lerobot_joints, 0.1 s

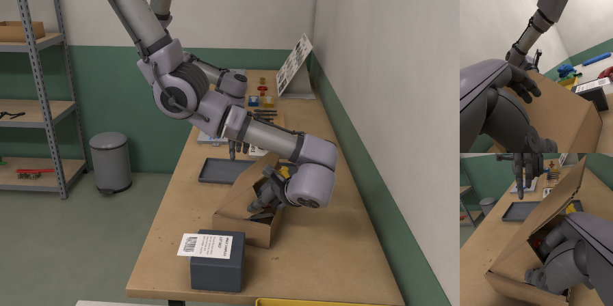R joints 21 -6 51 36 -106 -73, 325 -106 934, -66 1 -75, 0 100 1, 0, tips 16 38 124, 21 51 126, 5 50 125, -12 43 56, -28 40 51. L joints -29 10 101 96 -60 -92, 235 87 973, 17 -65 -74, -48 60 -64, 65, tips 15 -7 124, 24 -87 125, 5 -87 125, -11 -40 66, -27 -38 60. Torso joints 721. Base. Camera 480 -883 1468, -24 86 -44, 96 27 0
{"right_j1.pos": 20.8, "right_j2.pos": -6.0, "right_j3.pos": 51.0, "right_j4.pos": 36.0, "right_j5.pos": -105.8, "right_j6.pos": -72.5, "right_grip.pos": 0, "right_thumb_x.pos": 15.7, "right_thumb_y.pos": 38.0, "right_thumb_z.pos": 124.1, "right_index_x.pos": 20.8, "right_index_y.pos": 51.5, "right_index_z.pos": 125.6, "right_middle_x.pos": 5.0, "right_middle_y.pos": 50.4, "right_middle_z.pos": 125.0, "right_ring_x.pos": -11.8, "right_ring_y.pos": 42.5, "right_ring_z.pos": 55.5, "right_little_x.pos": -27.7, "right_little_y.pos": 40.2, "right_little_z.pos": 50.9, "left_j1.pos": -29.1, "left_j2.pos": 10.4, "left_j3.pos": 100.8, "left_j4.pos": 96.3, "left_j5.pos": -60.5, "left_j6.pos": -92.2, "left_grip.pos": 68, "left_thumb_x.pos": 14.8, "left_thumb_y.pos": -6.6, "left_thumb_z.pos": 124.3, "left_index_x.pos": 24.1, "left_index_y.pos": -86.7, "left_index_z.pos": 125.0, "left_middle_x.pos": 5.0, "left_middle_y.pos": -86.6, "left_middle_z.pos": 125.5, "left_ring_x.pos": -11.3, "left_ring_y.pos": -39.9, "left_ring_z.pos": 65.6, "left_little_x.pos": -27.1, "left_little_y.pos": -37.8, "left_little_z.pos": 59.7, "t1.pos": 720.9, "forward.pos": 0.0, "left.pos": 0.0, "turn_left.pos": 0.0}

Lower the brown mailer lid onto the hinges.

{"right_j1.pos": 20.6, "right_j2.pos": -6.0, "right_j3.pos": 51.2, "right_j4.pos": 35.9, "right_j5.pos": -105.7, "right_j6.pos": -72.6, "right_grip.pos": 0, "right_thumb_x.pos": 16.9, "right_thumb_y.pos": 52.2, "right_thumb_z.pos": 119.1, "right_index_x.pos": 20.6, "right_index_y.pos": 44.5, "right_index_z.pos": 122.9, "right_middle_x.pos": 5.0, "right_middle_y.pos": 43.0, "right_middle_z.pos": 121.0, "right_ring_x.pos": -11.5, "right_ring_y.pos": 41.8, "right_ring_z.pos": 56.0, "right_little_x.pos": -27.3, "right_little_y.pos": 39.4, "right_little_z.pos": 51.4, "left_j1.pos": -29.9, "left_j2.pos": 3.3, "left_j3.pos": 91.9, "left_j4.pos": 104.9, "left_j5.pos": -59.3, "left_j6.pos": -110.8, "left_grip.pos": 68, "left_thumb_x.pos": 15.0, "left_thumb_y.pos": -6.4, "left_thumb_z.pos": 124.3, "left_index_x.pos": 24.7, "left_index_y.pos": -87.4, "left_index_z.pos": 125.3, "left_middle_x.pos": 5.0, "left_middle_y.pos": -86.1, "left_middle_z.pos": 125.5, "left_ring_x.pos": -11.5, "left_ring_y.pos": -40.1, "left_ring_z.pos": 65.4, "left_little_x.pos": -27.4, "left_little_y.pos": -37.9, "left_little_z.pos": 59.3, "t1.pos": 720.7, "forward.pos": 0.0, "left.pos": 0.2, "turn_left.pos": 0.0}
